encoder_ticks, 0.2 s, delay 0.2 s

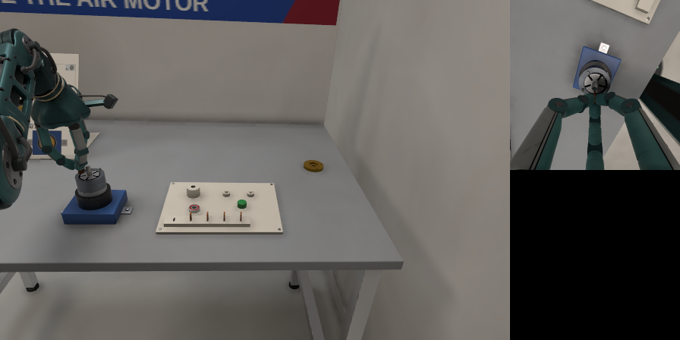R joints -49 -7 119 -20 -74 -154, 321 209 132, 5 -1 -100, -93 -37 -4, 1, tips 0 -9 152, 8 5 152, -7 4 152. Torso joints 826. Base. Camera -48 -414 485, 76 42 -49, 50 -86 4
1496,1966,3397,1823,1208,292,1,0,-9,152,8,5,152,-7,4,152,826,0,0,2048

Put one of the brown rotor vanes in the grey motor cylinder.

1501,1971,3383,1829,1211,288,0,0,-5,150,3,0,149,-4,2,150,826,0,0,2048
